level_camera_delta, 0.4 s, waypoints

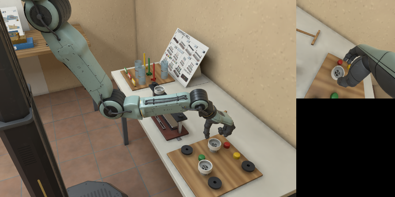R 299 782 815, -1 100 1, 97 1 25, 67, tips 20 13 149, 31 99 150, 8 99 150, -13 48 80. Base. Camera 898, -1 58 82, 100 2 0

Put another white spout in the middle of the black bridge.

R500540498499500499501t500501500i500500500m500499500r500500500 B500500500
